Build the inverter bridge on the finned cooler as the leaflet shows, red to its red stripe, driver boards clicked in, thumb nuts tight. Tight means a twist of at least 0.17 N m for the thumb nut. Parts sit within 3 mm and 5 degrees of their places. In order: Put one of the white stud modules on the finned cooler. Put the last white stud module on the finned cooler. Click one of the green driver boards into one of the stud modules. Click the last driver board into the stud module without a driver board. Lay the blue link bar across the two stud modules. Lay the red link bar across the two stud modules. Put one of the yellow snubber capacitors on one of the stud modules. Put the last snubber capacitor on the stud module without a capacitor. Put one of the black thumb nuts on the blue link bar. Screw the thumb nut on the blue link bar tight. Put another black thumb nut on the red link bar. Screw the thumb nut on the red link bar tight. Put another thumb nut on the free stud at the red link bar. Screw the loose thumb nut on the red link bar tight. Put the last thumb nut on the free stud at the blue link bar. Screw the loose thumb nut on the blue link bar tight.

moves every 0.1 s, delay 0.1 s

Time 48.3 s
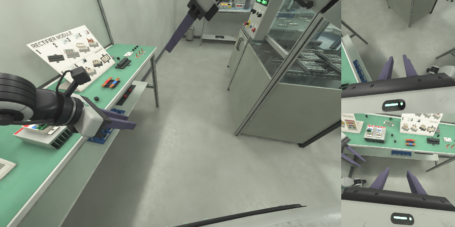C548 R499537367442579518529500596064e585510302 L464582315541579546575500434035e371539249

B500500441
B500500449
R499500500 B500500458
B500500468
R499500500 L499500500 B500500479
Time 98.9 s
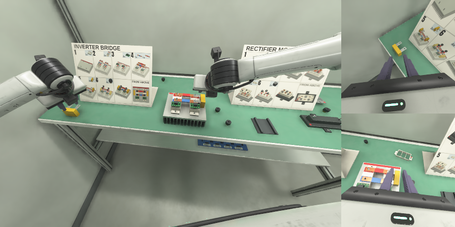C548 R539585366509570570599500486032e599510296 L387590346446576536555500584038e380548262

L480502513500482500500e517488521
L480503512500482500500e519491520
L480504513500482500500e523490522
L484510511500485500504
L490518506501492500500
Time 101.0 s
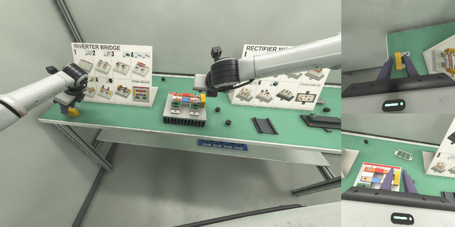C548 R539584366509570570599500486032e599510295 L370607356437577509515500599039e396548277

L500500499500500500469
hold
hold
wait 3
R502500500 L500497500
R512498502 L500486500
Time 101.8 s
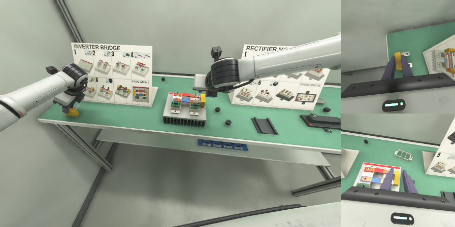C548 R539584366509570570599500486032e599510295 L370607356436577509515500599021e396548277

R525495504 L504473501500501500500
R537494505 L520470503500507500500
R543494506e534513476 L537475506500513500500
R538495506e529514478 L546483507500516500500
R527496504 L551490507500518500500
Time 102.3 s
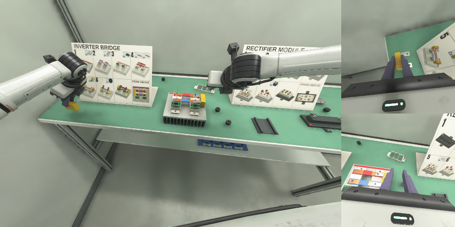C548 R554582368509570570599501486032e611513287 L378596357438577516525500597021e394544276

R513497502 L552493508499519500500
L552493508499519500500
R501500500 L554493508500519500500
L554493508500519500500
L554493507500518499500
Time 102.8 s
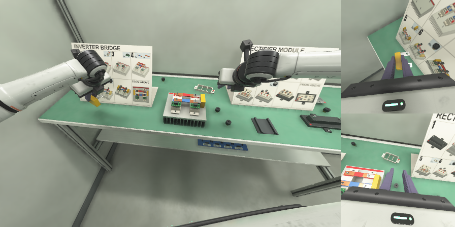C548 R561581369509570570599500487032e616516282 L408591361447576537558500582021e396543278

L554493507500519499500
L554493507500519500500
L554493507500519500500
L555493506500519499500
L555493506500519499500
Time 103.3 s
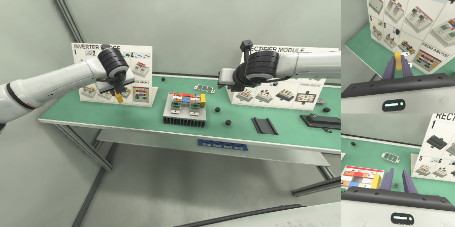C548 R561581369509570570599500486032e616516282 L438587365464577553583501556021e404542283

L555493506500519500500
L554493506500519500500
L554492506500519500500
L555492505500519499500
L555493504501519499500
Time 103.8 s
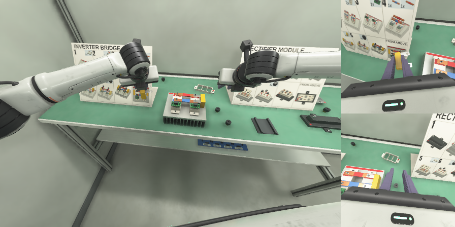C548 R561581369509570570599500486032e616516282 L468583369485577562597501522021e415540288

L554495504501519499500
L550503504500517500500
L542513503500515500500
L525522502501509499500e508507501
L507524501e500510499
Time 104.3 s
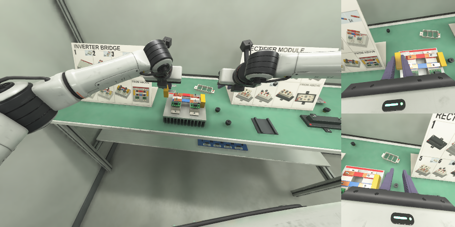C548 R561581369509570570599500486032e616516282 L496584371507577563599501489021e427540291

L499515500
L499505499
hold
hold
hold
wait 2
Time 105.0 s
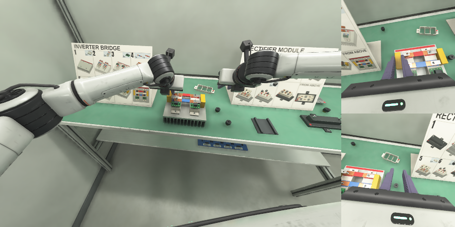C548 R561581369509570570599500486032e616516282 L498590371509576564599500487021e427543291

L499499501
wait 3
L501501500
L501503500500501501500
L501505500
L501505500500500500500
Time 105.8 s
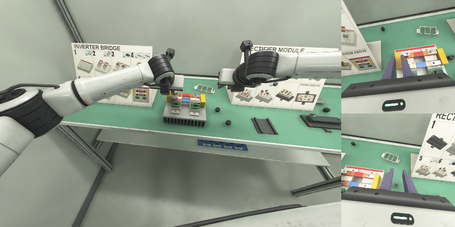C548 R561581369509570570599500486032e616516282 L498591371509577564599500486021e427543291

L500505500
L500505500
L500505500
L500505500
L500504499
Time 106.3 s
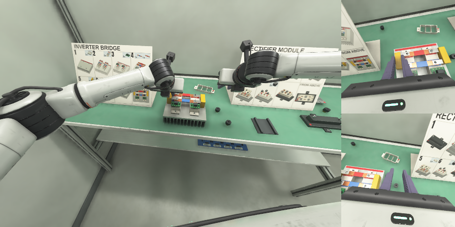C548 R561581369509570570599500486032e616516282 L498594371509577564599500486021e428545290

hold
hold
hold
L500500501500500500515
L500500501500500500511
L500500500
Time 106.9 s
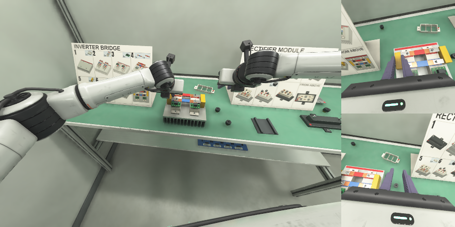C548 R561581369509570570599500486032e616516283 L498595371509577564599500486021e428546290

hold
hold
hold
R500503500497499500504 L500495500
R499508499493498501500 L500485500
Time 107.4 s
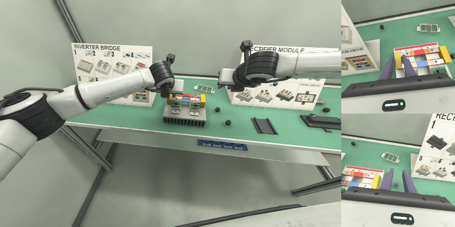C548 R561581369509571570599500487032e616516282 L498595371509577564599500486032e428545290

R499513498489496501500 L500478500
R499517496486493501500 L500478500
R498519495484492501500 L500484500
R499520495483492501500 L500493500
R499520495483493500504 L500498500
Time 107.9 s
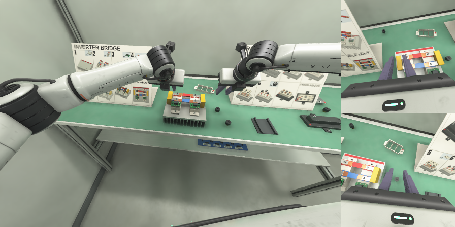C548 R560590367501586551600500497036e615516284 L498585371509577564599500486032e427541291

R500519495484493499500
R500518494484492499500
R500518494483492499500
R500518494483493498504
R500518494484493498500
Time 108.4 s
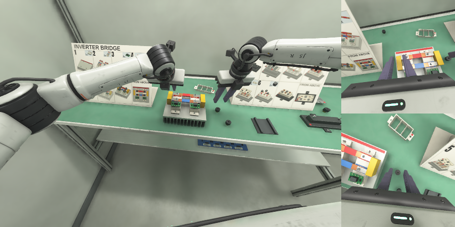C548 R560600364498598521599500512044e608518291 L498585371509577564599500486032e427541291

R501515495486493498500
R501511496489495498500
R500507498493497499500
hold
R500500500500500499504
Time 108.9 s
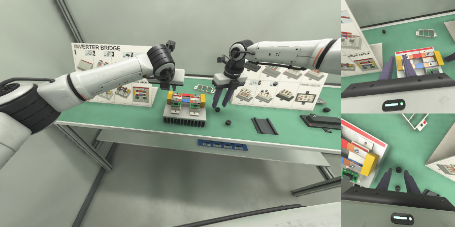C548 R560607362499600499598501521044e598522299 L498585371509577564599500486032e428541291

hold
R500500500
hold
hold
R500500500500500500497
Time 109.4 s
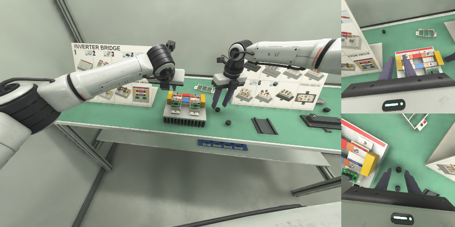C548 R560607362500600500598500521048e598522299 L498585371509577564599500486032e427541291

hold
hold
R501506500
R502513500
R502516501
R501514501
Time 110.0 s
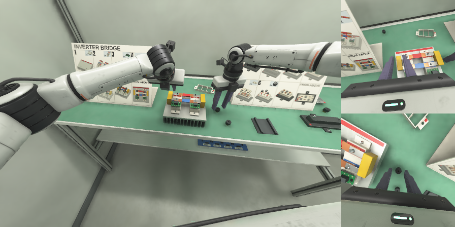C548 R561610362500600500598500521045e598523300 L498585371509577564599500486032e427541291

R500508500
hold
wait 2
R500500500500500500467
hold
hold
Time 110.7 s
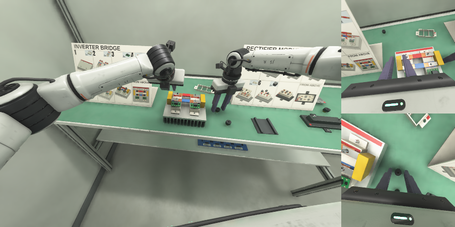C548 R561613362500600500598500521045e598525300 L498585371509577564599500486032e427541291

hold
hold
hold
R500498500 L498500499
R500486501 L488499494
R498472501501499500500e501485497 L476499487
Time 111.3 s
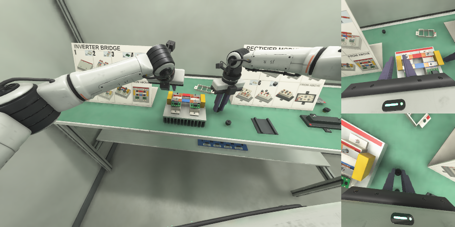C548 R561613362500600500598500521022e597525300 L498585371509577564599500486032e427541291

R487461500503497497500e495476498 L464498481
R476457499505494493500 L456497477
R468459500507491491500 L453497476
R462464501508490492500 L454498476
R454474501504488497500 L454498476
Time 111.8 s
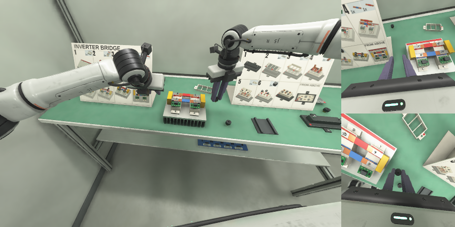C548 R552593362508599508595490529022e593513300 L478583361509576564599500486032e406542284

R448484501498486502500 L454497475
R444492501494485504500 L453498476e460495467
R443494500493484504500 L455498477
R444496499493484504500 L464498481
R447498500494485504500 L474499486
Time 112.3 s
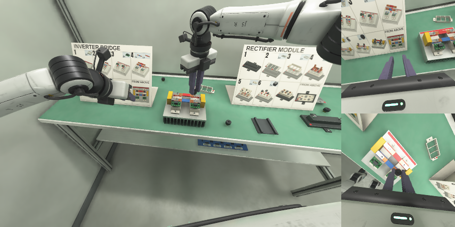C548 R523584363505600506584492554022e574511306 L453582347509576564599500486032e383541266

R464509501496490503500 L487499493
R483518500498495502500
R495514500500498501500 L501500500
hold
hold
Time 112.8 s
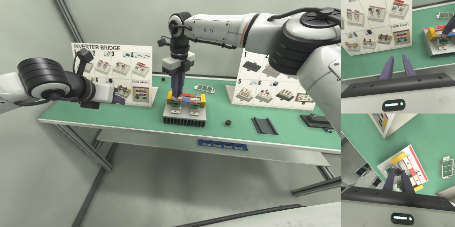C548 R506588362500600500574500567022e559517309 L446581343509577564599500486032e377540260

hold
R500500501
hold
R500501500
R500503500
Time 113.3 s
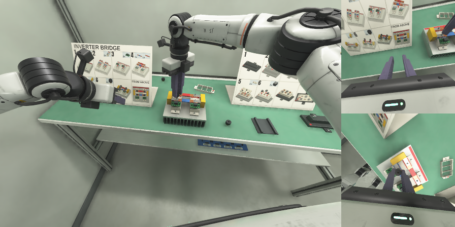C548 R506588363500600500574500567022e559517309 L446581343509577564599500486032e377540260

R500505501
R500505501
R500505500
R500505500
R500504500
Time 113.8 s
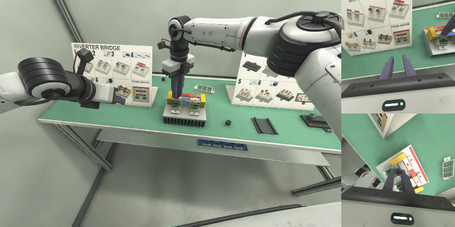C548 R506591363500600500574500567022e559518309 L446581343509577564599500486032e377540260

hold
hold
R500502500500522500500
R500502500500544500500e498495499
R500501500500552500500
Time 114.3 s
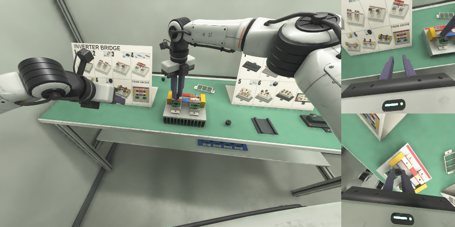C548 R506591363500600500587500549022e559518309 L446581343509577564599500486032e377540260

R500501500500552500500
R500501500500552500500
R500501500500552500500
R500501500500552500500
R500501500500551500500
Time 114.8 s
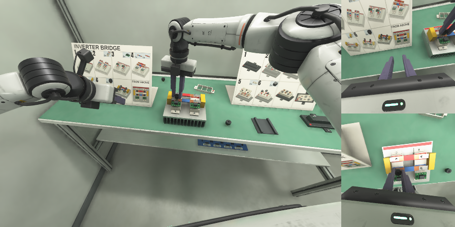C548 R506591363500600500588500453022e558516308 L446581343509577564599500486032e378540260

R500501500500551500500e497493498
R500501500500552500500
R500501500500552500500
R501501500500552500500
R500501500500552500500
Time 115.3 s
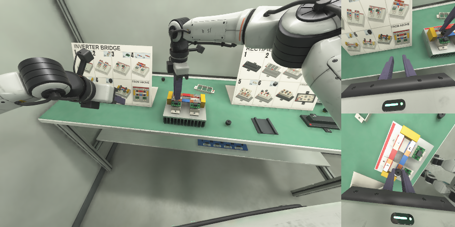C548 R506591363500600500509500400022e556513308 L446581343509577564599500486032e378540260

R500501500500548500515
R500501500500529500509
R500501500500510500500
R500500500
hold
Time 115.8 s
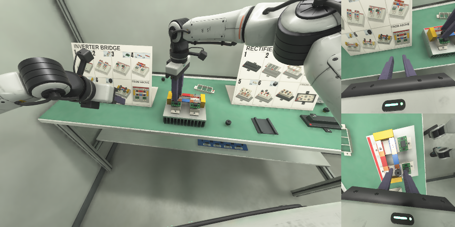C548 R506592363500600500454500411037e555511307 L446581343509577564599500486032e377540260

hold
R500499500500496500500
R500500500500478500500
R500500500500459500500
R500500500500451500500
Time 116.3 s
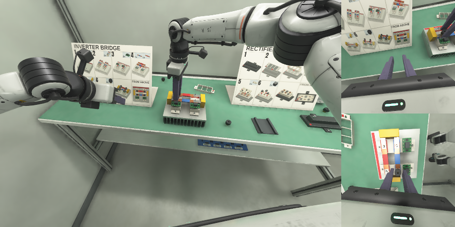C548 R506592363500600500476500403031e556512307 L446581343509577564599500486032e377540260

R500500500500450500500
R500500500500449500500
R500500501500449500500
R501500500500450500500
R501500500500450500500e502501500
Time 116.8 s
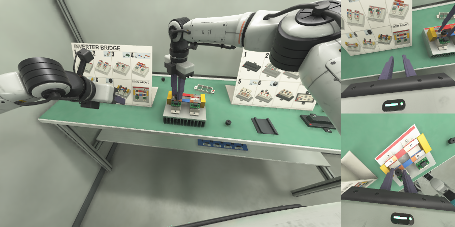C548 R506591363500600500566500425031e557515308 L446581343509577564599500486032e377540260

R500500500500449500500
R499500500501449500500
R500500500500450500500
R500500500500450500500
R499501500500449500500
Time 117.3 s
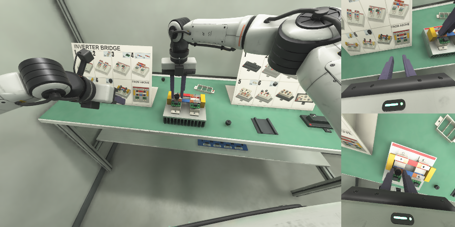C548 R507591363500600500599500512031e558517309 L446581343509577564599500486032e377540260

R500500500500449500500
R500500500500449500500
R501500500500450500500
R500500500500450500500
R500500500500449500500
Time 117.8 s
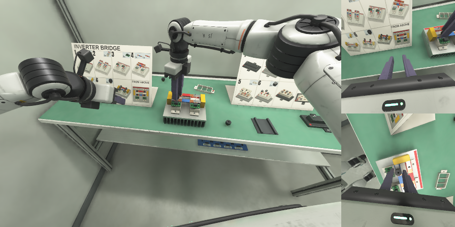C548 R507592363500600500545500589031e559519309 L446581343509577564599500486032e377540260

R500500500499449500500
R500500500500450500500e499501501
R499500500500450500500
R500500500500449500500
R500500500500449500500
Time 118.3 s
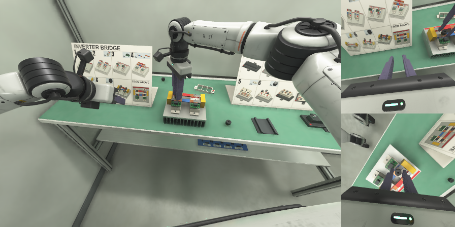C548 R506591363500600500452500588031e559521309 L446581343509577564599500486032e377540260

R500500500500453500481
R500500500500470500500
R500500500500488500500
hold
hold
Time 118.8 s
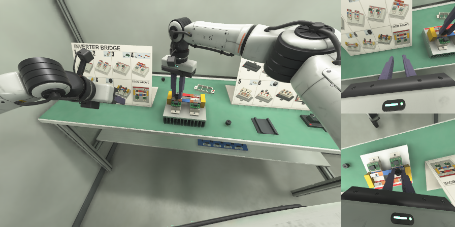C548 R506591363500600500412500547022e560522310 L446581343509577564599500486032e377540260

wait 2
R500500500500522500500
R500500500500544500500
R500500500500550500500
R500500500500550500500e498494499
R500500500500551500500
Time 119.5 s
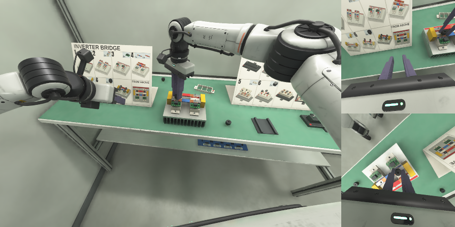C548 R506591363500600500447500585022e560522310 L446581343509577564599500486032e378540260

R500500500500551500500
R500500500500550500500
R500500500500550500500
R500500500500551500500
R500500500500551500500
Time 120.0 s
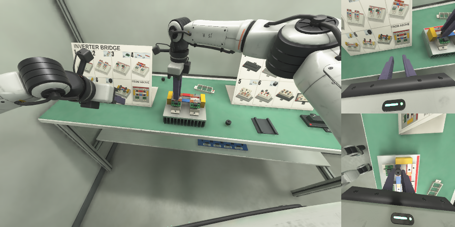C548 R506591363500600500540500592022e559519309 L446581343509577564599500486032e377540260

R500500500500551500500
R500500500500551500500e498494499
R500500500500551500500
R500500500500550500500
R500500500500550500500
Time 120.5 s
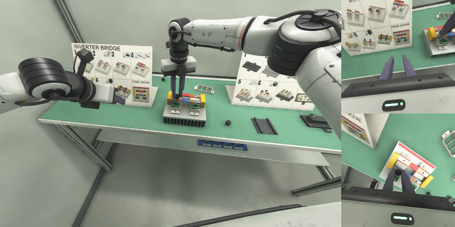C548 R506592363500600500598500518022e558517309 L446581343509577564599500486032e378540260

R500500500500551500500
R500500500500551500500
R500500500500551500500
R500500500500551500500e496493498
R500500500500550500500
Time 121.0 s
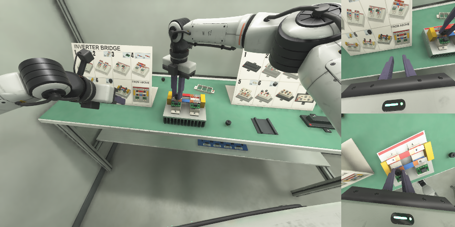C548 R506592363500600500570500429022e557515308 L446582343509577564599500486032e377540260

R500500500500550500500
R500500500500551500500
R500500500500551500500
R500500500500547500515
R500500500500529500509
